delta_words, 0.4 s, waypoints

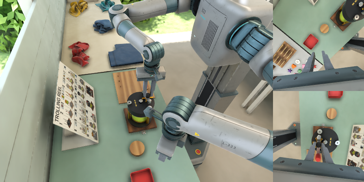R 82 656 573, 0 100 0, -99 0 -13, 24. L 121 609 243, 0 100 0, 44 0 90, 31. Base. Camera 874, 2 74 67, 100 -3 0

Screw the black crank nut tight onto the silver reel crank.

R near 1 cw 29 close 6 L right 0 tipaway 0 B500500500
